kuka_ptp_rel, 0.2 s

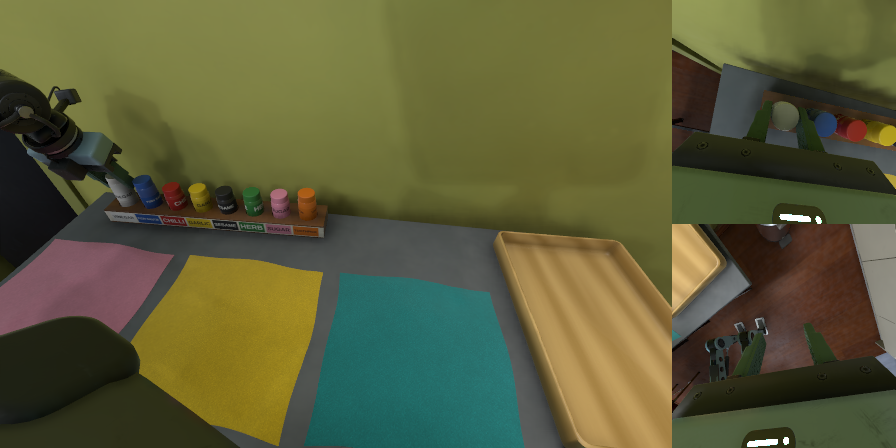R joints 112 88 -56 123 -77 109 -143, 366 -435 159, 0 0 -100, -1 -100 0, 54. L joints 122 100 -85 100 -99 70 -156, 441 643 82, 39 15 -91, 38 -93 1, 33. Torso joints 317. Base. Head 29 43. Camera 215 40 423, 64 35 -68, 48 -88 0

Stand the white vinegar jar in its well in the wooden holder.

L: PTP_REL {A1 -0.45, A2 0.05, A3 -0.44, A4 0.04, A5 -0.13, A6 -0.87, A7 0.14}
L: GRIP(27.5)
